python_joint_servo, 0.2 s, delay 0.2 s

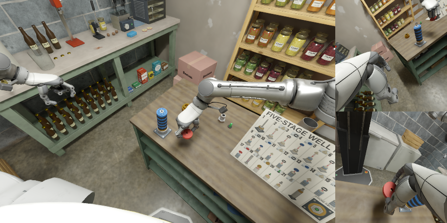R joints 79 32 -86 99 118 -59 -63, 484 38 144, -7 -7 -100, -69 72 0, 30, tips 14 18 125, 17 82 124, 7 48 67, -12 47 60. L joints -31 85 28 107 108 -57 -29, 434 600 252, -4 -6 -100, -86 50 0, 37, tips 13 -14 128, 16 -88 129, 7 -47 80, -11 -43 71. Torso joints 872. Base. Camera 129 25 707, 62 18 -76, 28 -96 0
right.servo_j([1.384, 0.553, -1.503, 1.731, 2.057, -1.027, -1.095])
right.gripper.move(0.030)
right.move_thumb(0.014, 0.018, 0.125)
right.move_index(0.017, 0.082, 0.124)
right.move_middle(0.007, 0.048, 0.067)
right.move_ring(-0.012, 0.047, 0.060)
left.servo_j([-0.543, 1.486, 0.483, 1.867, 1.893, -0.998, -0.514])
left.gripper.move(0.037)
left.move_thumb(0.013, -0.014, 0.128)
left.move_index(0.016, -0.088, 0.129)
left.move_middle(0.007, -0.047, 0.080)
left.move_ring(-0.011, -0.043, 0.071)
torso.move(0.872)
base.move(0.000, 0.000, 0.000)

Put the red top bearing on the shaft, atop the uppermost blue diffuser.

right.servo_j([1.481, 0.389, -1.426, 1.501, 2.133, -1.131, -1.100])
right.gripper.move(0.015)
right.move_thumb(0.014, 0.028, 0.123)
right.move_index(0.018, 0.073, 0.122)
right.move_middle(0.007, 0.048, 0.068)
right.move_ring(-0.011, 0.046, 0.060)
left.servo_j([-0.543, 1.485, 0.479, 1.868, 1.892, -0.995, -0.515])
left.move_ring(-0.011, -0.044, 0.070)
torso.move(0.874)
